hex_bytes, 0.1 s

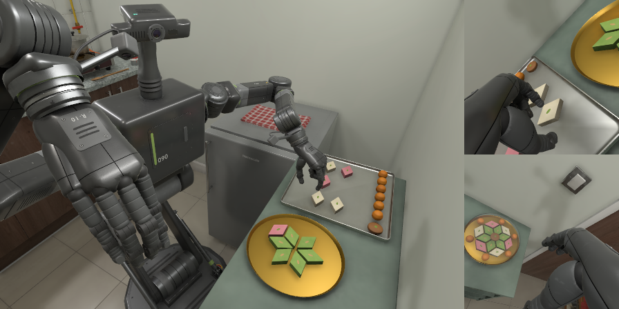R -121 256 237, 0 100 0, 75 0 -66, 96, tips 15 -12 123, 21 106 124, 4 106 125, -13 107 122, -28 104 102. L 266 593 695, 9 99 -9, -71 13 69, 27, tips 15 -17 124, 15 -76 125, 6 -43 74, -10 -40 66, -21 -39 59. Base. Camera 655, 1 57 82, 100 -2 0

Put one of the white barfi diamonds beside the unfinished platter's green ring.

8008008008008008000008008008008008008008008008008008008008008008007117F97F97E87E0714B5E800800800800800800800800800800800800800800800800800800
